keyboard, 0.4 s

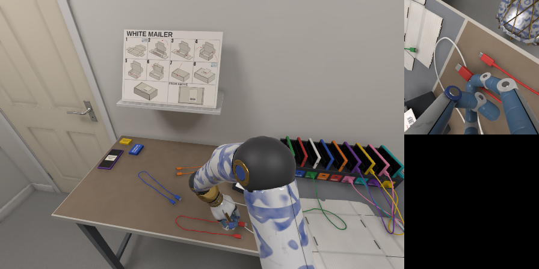R 131 681 357, 55 83 -9, -82 56 14, 13, tips 0 28 102, 5 4 143, -7 3 144. Base. Camera 721, 0 60 80, 100 0 0

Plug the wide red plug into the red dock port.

> r14 s1 x4
